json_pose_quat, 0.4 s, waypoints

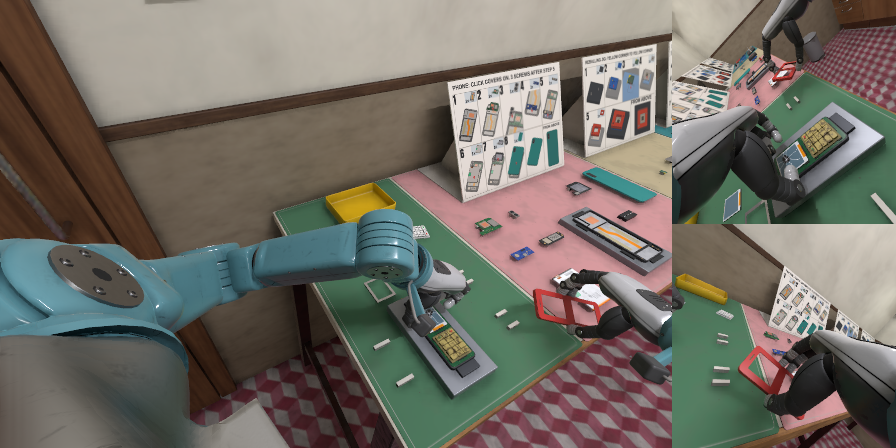R 631 6 57, 12 39 -91, 76 56 33, 45, tips 14 17 124, 21 76 125, 4 77 125. L 469 159 40, 0 -3 -100, -96 27 0, 26, tips 17 -18 107, 17 -75 108, 6 -43 74. Base. Camera 158 62 489, 51 55 -66, 73 -68 0
{"right": {"position": [0.631, 0.006, 0.057], "rotation": [0.031, -0.423, -0.882, -0.204], "gripper": 0.045, "thumb": [0.014, 0.017, 0.124], "index": [0.021, 0.076, 0.125], "middle": [0.004, 0.077, 0.125]}, "left": {"position": [0.469, 0.159, 0.040], "rotation": [0.012, 0.604, -0.797, 0.012], "gripper": 0.026, "thumb": [0.017, -0.018, 0.107], "index": [0.017, -0.075, 0.108], "middle": [0.006, -0.043, 0.074]}, "base": [0.000, 0.000, 0.000]}

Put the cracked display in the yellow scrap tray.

{"right": {"gripper": 0.030, "thumb": [0.015, 0.034, 0.121], "index": [0.022, 0.065, 0.124], "middle": [0.004, 0.070, 0.123]}, "left": {"position": [0.468, 0.159, 0.023], "rotation": [0.017, 0.603, -0.797, 0.008], "gripper": 0.020, "thumb": [0.017, -0.023, 0.107], "index": [0.017, -0.070, 0.108], "middle": [0.006, -0.044, 0.074]}}
